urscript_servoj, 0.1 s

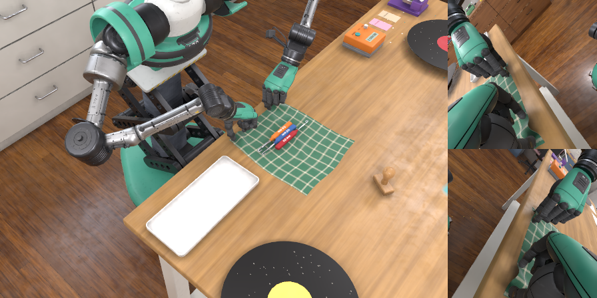R joints 62 55 -46 127 86 -73 -30, 425 -87 815, 11 -1 -99, 3 100 0, 18, tips 14 22 125, 15 68 125, 6 43 74, -10 40 66, -22 39 60. L joints 102 62 -89 126 101 -54 -32, 422 77 815, 9 0 -100, 1 100 0, 17, tips 14 -24 125, 15 -68 125, 6 -43 74, -10 -40 66, -22 -39 60. Torso joints 129. Base. Camera 982 -756 1773, -44 47 -77, 73 68 0
servoj([1.0759, 0.9598, -0.7957, 2.2236, 1.5031, -1.2772, -0.5255]) # right
rq_move(206) # right
set_thumb([0.014, 0.022, 0.125]) # right
set_index([0.015, 0.068, 0.125]) # right
set_middle([0.006, 0.043, 0.074]) # right
set_ring([-0.010, 0.040, 0.066]) # right
set_little([-0.022, 0.039, 0.060]) # right
servoj([1.7812, 1.0758, -1.5564, 2.2041, 1.7555, -0.9446, -0.5625]) # left
rq_move(211) # left
set_thumb([0.014, -0.024, 0.125]) # left
set_index([0.015, -0.068, 0.125]) # left
set_middle([0.006, -0.043, 0.074]) # left
set_ring([-0.010, -0.040, 0.066]) # left
set_little([-0.022, -0.039, 0.060]) # left
set_torso([0.129])
set_base([0.000, 0.000, 0.0000])

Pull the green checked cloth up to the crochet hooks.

servoj([1.0764, 0.9484, -0.8035, 2.2175, 1.4954, -1.2761, -0.5228]) # right
rq_move(226) # right
set_thumb([0.015, 0.029, 0.124]) # right
set_index([0.015, 0.064, 0.125]) # right
set_ring([-0.010, 0.040, 0.067]) # right
set_little([-0.021, 0.040, 0.059]) # right
servoj([1.7771, 1.0637, -1.5613, 2.1993, 1.7463, -0.9416, -0.5552]) # left
rq_move(252) # left
set_thumb([0.015, -0.030, 0.125]) # left
set_index([0.016, -0.063, 0.125]) # left
set_middle([0.006, -0.044, 0.074]) # left
set_ring([-0.010, -0.040, 0.067]) # left
set_little([-0.021, -0.039, 0.060]) # left
set_base([0.000, 0.000, 0.0003])
